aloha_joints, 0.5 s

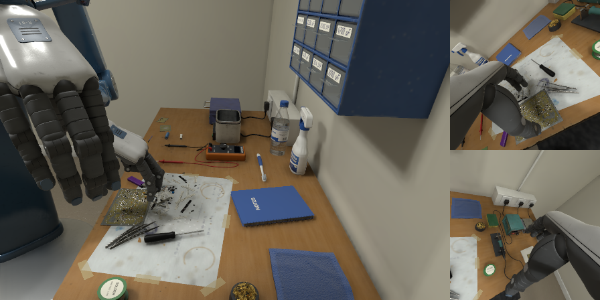R joints 47 12 -51 103 15 -99 53, 738 24 333, 0 0 -100, 100 0 0, 136, tips 21 -15 175, 30 148 177, 6 149 178, -18 150 173, -40 147 146. L joints -3 14 -29 118 -24 -99 70, 520 189 77, -5 -1 -100, -71 -71 4, 105, tips 21 -3 177, 34 -129 178, 9 -130 178, -14 -57 94, -30 -56 85. Torso joints 541. Camera 1131 -93 538, -61 65 -46, 71 70 4
[-0.060, 0.245, -0.502, 2.052, -0.411, -1.727, 1.218, 0.77, 0.021, -0.003, 0.177, 0.034, -0.129, 0.178, 0.009, -0.130, 0.178, -0.014, -0.057, 0.094, -0.030, -0.056, 0.085, 0.812, 0.218, -0.886, 1.799, 0.267, -1.732, 0.918, 1.00, 0.021, -0.015, 0.175, 0.030, 0.148, 0.177, 0.006, 0.149, 0.178, -0.018, 0.150, 0.173, -0.040, 0.147, 0.146, 0.541]

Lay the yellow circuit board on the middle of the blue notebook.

[-0.071, 0.237, -0.518, 2.029, -0.425, -1.699, 1.247, 0.77, 0.022, -0.003, 0.176, 0.034, -0.130, 0.178, 0.009, -0.130, 0.178, -0.014, -0.057, 0.093, -0.029, -0.055, 0.085, 0.813, 0.217, -0.886, 1.799, 0.268, -1.732, 0.918, 1.00, 0.021, -0.015, 0.175, 0.030, 0.148, 0.177, 0.006, 0.149, 0.178, -0.018, 0.150, 0.173, -0.040, 0.147, 0.146, 0.540]
